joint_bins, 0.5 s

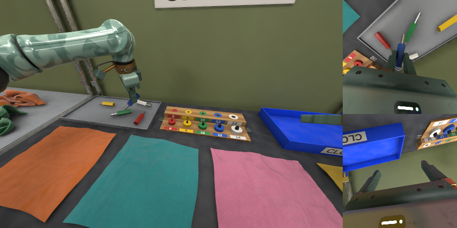R joints 137 73 -96 119 -116 59 -161, 645 -274 131, 74 34 -58, -37 93 8, 110. L joints 146 51 -107 93 137 -114 38, 630 325 94, 16 11 -98, 62 77 19, 20. Torso joints 76. Base. Head 20 36. Camera 286 30 317, 76 28 -58, 34 -94 0

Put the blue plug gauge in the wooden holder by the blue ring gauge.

128 128 128 128 128 128 128 255 119 111 146 154 79 189 183 0 128 128 128 128 128 128
